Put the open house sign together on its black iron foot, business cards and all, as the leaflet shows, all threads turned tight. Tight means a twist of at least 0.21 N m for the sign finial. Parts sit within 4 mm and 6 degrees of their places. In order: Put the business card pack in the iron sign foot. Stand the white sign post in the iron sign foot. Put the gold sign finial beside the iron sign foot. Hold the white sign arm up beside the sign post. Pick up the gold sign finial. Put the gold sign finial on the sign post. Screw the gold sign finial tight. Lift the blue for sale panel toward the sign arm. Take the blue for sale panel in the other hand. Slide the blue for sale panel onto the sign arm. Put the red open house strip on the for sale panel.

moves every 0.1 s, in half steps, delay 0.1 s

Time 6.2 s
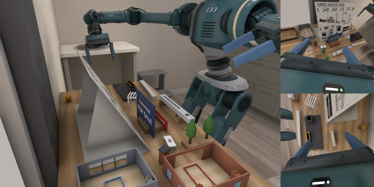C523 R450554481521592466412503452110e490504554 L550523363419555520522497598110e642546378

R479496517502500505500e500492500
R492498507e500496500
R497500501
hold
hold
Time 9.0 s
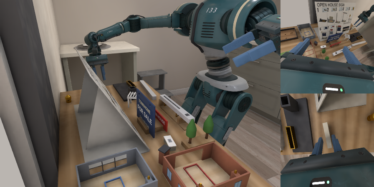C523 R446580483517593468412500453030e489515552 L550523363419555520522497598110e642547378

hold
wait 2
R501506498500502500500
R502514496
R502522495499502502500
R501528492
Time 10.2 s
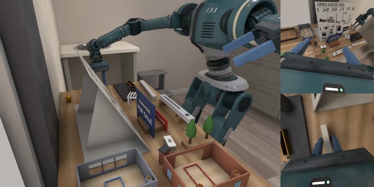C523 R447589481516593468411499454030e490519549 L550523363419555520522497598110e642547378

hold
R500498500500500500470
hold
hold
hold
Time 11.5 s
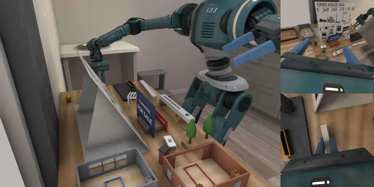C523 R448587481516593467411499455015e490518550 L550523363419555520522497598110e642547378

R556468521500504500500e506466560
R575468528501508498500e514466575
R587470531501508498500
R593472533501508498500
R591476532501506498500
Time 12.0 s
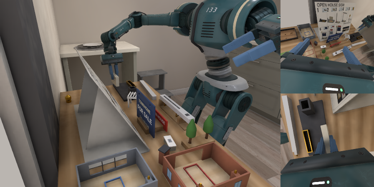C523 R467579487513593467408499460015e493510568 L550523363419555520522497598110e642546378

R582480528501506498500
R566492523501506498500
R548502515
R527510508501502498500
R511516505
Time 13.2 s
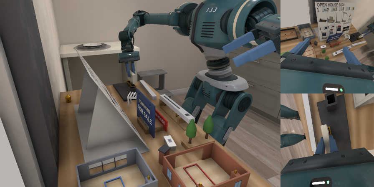C523 R486579494513593467406500465015e499508582 L550523363419555520522497598110e642546378

R499502502
R498504504498500499500
R497506503
R497508503
R497512503
R498514504497500501500e499502502
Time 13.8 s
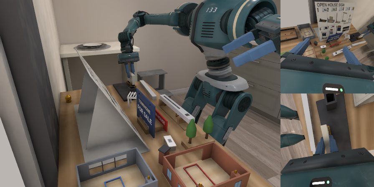C523 R485580494513593466406500465015e499509582 L550523363419555520522497598110e642546378

R499518502
R500518500
R500518500
R500516500
R500512500
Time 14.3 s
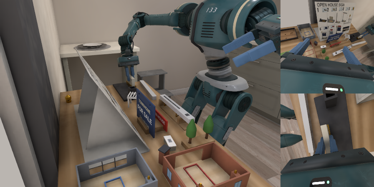C523 R485585495513593465406499465015e499510582 L550523363419555520522497598110e642546378

R500508500
hold
hold
R500504500500498500515
hold
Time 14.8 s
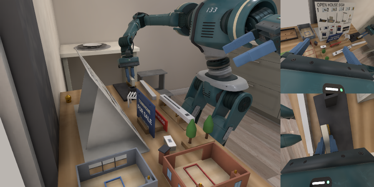C523 R485586495512593465406499465015e499511582 L551523363419555520522497598110e642546378

hold
hold
R499498502
R498492504
R498482505500500500508
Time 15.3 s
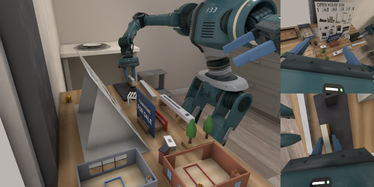C523 R485587495513593465407499464030e499511582 L550523363419555520522497598110e642546378

R501468507498502499500
R506454507496502498512
R520446496495504498500
R537444482493506497500
R558454465491506496500e501482498
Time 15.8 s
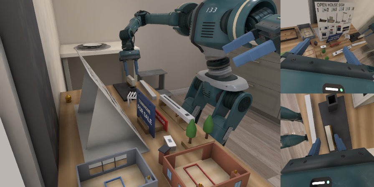C523 R488575495513591462406499467046e501508586 L550523363419555520522497598110e642546378

R570474453489508495500e494488493
R571502449486508496500e490504484
R563530454488506497500
R548550462491506496500
R533556471493504497500
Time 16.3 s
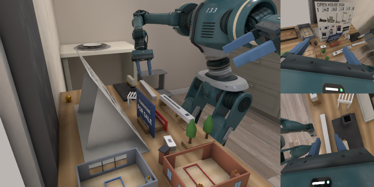C523 R505575483513587452404499473046e499507583 L551523363419555520522497598110e642547378

R520550480495502498500
R508538486
R504524491
R503512493
R502506496
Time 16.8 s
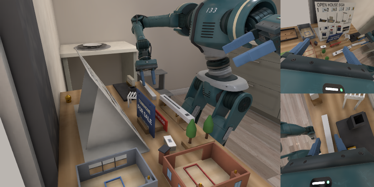C523 R509586478514585449403500475046e497514577 L550523363419555520522497598110e642547378

hold
hold
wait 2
R499504497
R497510492
R499518488
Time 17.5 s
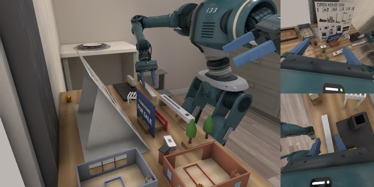C523 R509587477514585449403500475046e496515576 L550523363419555520522497598110e642547378

R500522485
R502524486e492508479
R501522487
R502516490
R502510495
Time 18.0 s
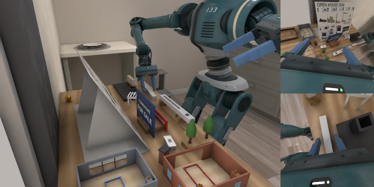C523 R510593474514585449403500475046e494518571 L550523363419555520522497598110e642546378

R501504498
hold
R500500500500502500460
R500500500500502500460
R500500500500500500460
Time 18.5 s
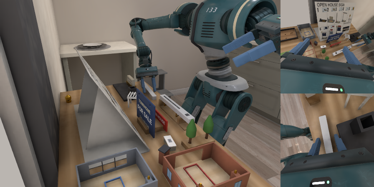C523 R510594473513585449403500475042e494519570 L550523363419555520522497598110e642546378

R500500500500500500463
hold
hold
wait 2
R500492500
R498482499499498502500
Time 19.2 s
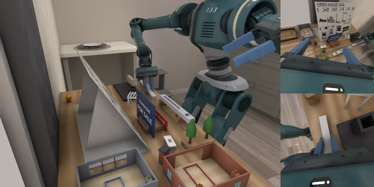C523 R510594473513585449403500475021e494519570 L550523363419555520522497598110e642546378

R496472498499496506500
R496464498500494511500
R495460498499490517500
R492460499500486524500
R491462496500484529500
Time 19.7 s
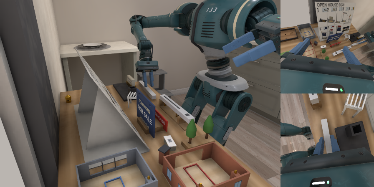C523 R509584473507585449405489469020e494515571 L550523363419555520522497598110e642546378

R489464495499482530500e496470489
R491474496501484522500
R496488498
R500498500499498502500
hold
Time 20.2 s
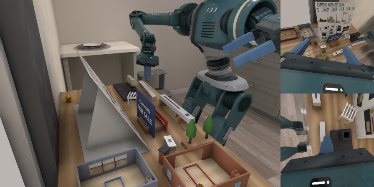C523 R507578472497586449413473458000e494508570 L550523363419555520522497598110e642546378

hold
R501502503500502496532
R501504507500504491540
R501506513499508487500
R503508519500510480500
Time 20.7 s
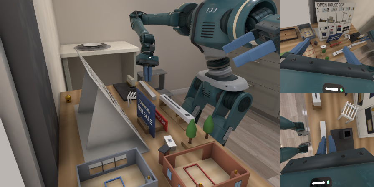C523 R507578473500586449411476460014e494509571 L550523363419555520522497598110e642546378

R504512521502512477500
R503514523503514475500
R503518517502512477500
R505520509501508483500
R504520502500506489500
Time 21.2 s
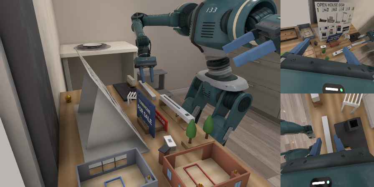C523 R508582478512585449404496471040e497511577 L550523363419555520522497598110e642546378

R504518495
R503514493501500498500
R501508494
R501504498
hold
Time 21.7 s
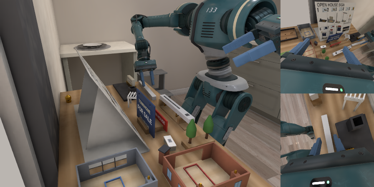C523 R508586477515585449404500472040e496514576 L550523363419555520522497598110e642546378

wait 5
R498500499
hold
hold
hold
R500504496
R500510491
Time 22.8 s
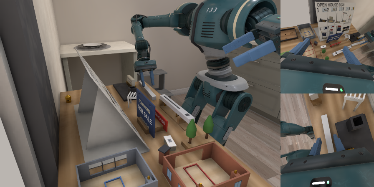C523 R508586477515585449404500472040e496514576 L550523363419555520522497598110e642546378

R499518487
R500524485500502500500e492508479
R503526484
R502522486
R502516490
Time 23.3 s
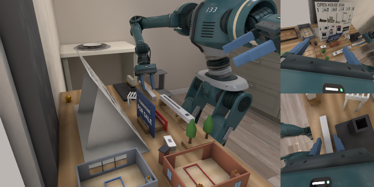C523 R508591473514585449404500473040e494516571 L550523363419555520522497598110e642546378

R501508494
R501504498
hold
hold
R500500500500500500460
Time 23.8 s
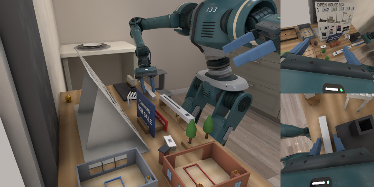C523 R509594472514585449404500473040e494518569 L550523363419555520522497598110e642546378

hold
hold
hold
hold
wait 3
R500492500
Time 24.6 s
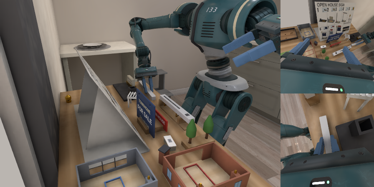C523 R509594472514585449404500473021e494518569 L550523363419555520522497598110e642546378

R500482500
R498468499500496504500
R496458498500492511500
R495450498499490517500
R492444499498488523500
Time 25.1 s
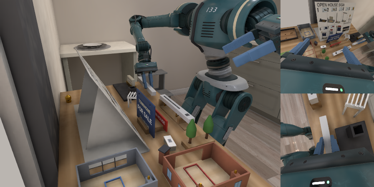C523 R508586472511585449405494469021e494515570 L550523363419555520522497598110e642546378

R488446497498484528500e498460499 Le500502500
R489454495499480530500
R489462495501480531500
R487466494501482531500
R487472494501482531500
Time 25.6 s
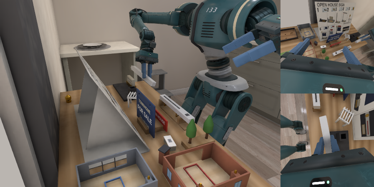C523 R505573471496586449417469454021e493506570 L550523363419555520522497598110e642546378

R487478494504480530500
R485478493506482531500
R485480493506482531500
R485480493506482531500
R485480493507482532500e498472475
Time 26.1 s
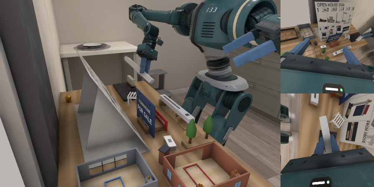C523 R502566469479584451439449439021e493500566 L550523363419555520522497598110e642546378

R485482493510482531500
R485484493511482529500
R485484495511482529500
R485484495513484530500
R485484493513484530500
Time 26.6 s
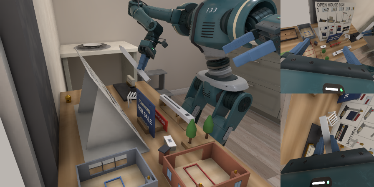C523 R498561467463581454467442425021e492493559 L550523363419555520522497598110e642547378

R485486493513484530500
R485486495515484531500
R485486495515484529500
R485488493518484528500
R485490493518486528500e507472461
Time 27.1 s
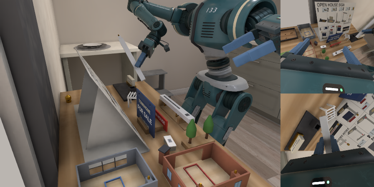C523 R493558466448574458496448415021e492487552 L550523363419555520522497598110e642547378

R486492496518486528500
R488490497520486529500
R488492497520488529500
R489496495521488527500
R489498495523488526500
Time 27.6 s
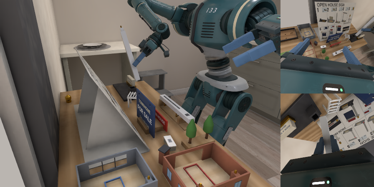C523 R490555464434565463519467407021e494481541 L550523363419555520522497598110e642547378

R491498496523488526500
R492502499522490525500
R492506499521492522500
R494510499516494518500
R496516498514494513500
